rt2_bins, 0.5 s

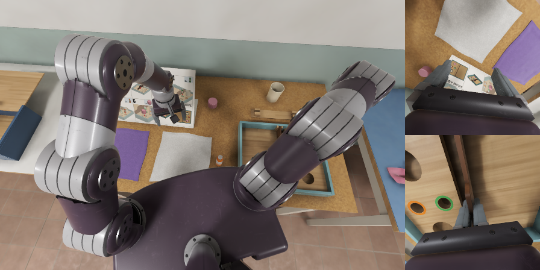R 199 -455 57, 0 -1 -100, 34 94 -1, 12. L 414 8 217, 0 0 -100, 0 100 0, 94. Base. Camera 2 -18 869, 43 -11 -90, -25 -97 0

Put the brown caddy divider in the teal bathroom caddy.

0 128 128 128 128 128 128 175 128 128 128 128 128 128 0 128 128 128
